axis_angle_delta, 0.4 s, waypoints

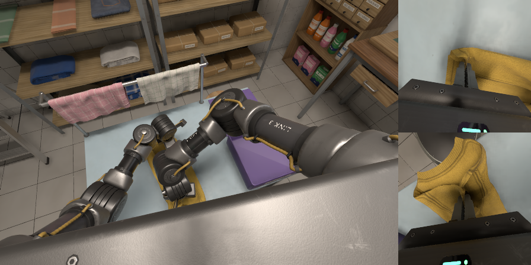R 275 25 25, 7 1 -100, 12 99 2, 3. L 520 45 19, 18 3 -98, -96 -23 -18, 3. Base. Head -12 60. Camera 115 -14 788, 49 -10 -87, -21 -98 0

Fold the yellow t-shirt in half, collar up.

right position: 1.0 -0.1 -0.1; rotation: -0.02 0.01 -1.00 2.0; gripper: 0.1
left position: 1.0 -0.9 0.0; rotation: 0.22 -0.24 -0.95 2.2; gripper: 0.1
base: 0.0 0.0 0.0
head: -0.1 -0.1
